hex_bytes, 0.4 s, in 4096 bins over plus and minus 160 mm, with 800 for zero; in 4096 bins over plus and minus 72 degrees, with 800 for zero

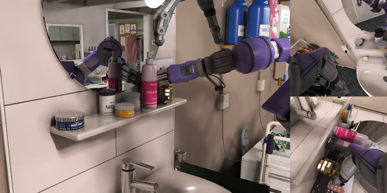R 77 159 1057, -43 35 83, -89 0 -46, 72, tips 15 3 124, 22 90 125, 4 90 125, -13 91 122. L 85 0 569, 0 100 0, 99 0 13, 96, tips 15 12 123, 21 -106 124, 4 -106 125, -13 -107 122. Camera 1436, 0 20 98, 100 1 0

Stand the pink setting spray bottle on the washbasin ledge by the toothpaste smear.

74579B5EE8898C493F3AD800800800800800800800800800800800800800800800800800800000800800800800800800800800800800800800
